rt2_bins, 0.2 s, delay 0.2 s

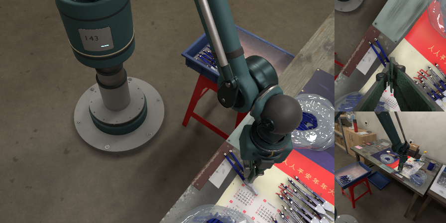R 755 468 793, 0 0 -100, 14 99 0, 0. Camera 1083 197 1635, -55 5 -83, 9 100 0

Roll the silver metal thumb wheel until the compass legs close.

0 122 124 124 127 127 138 255
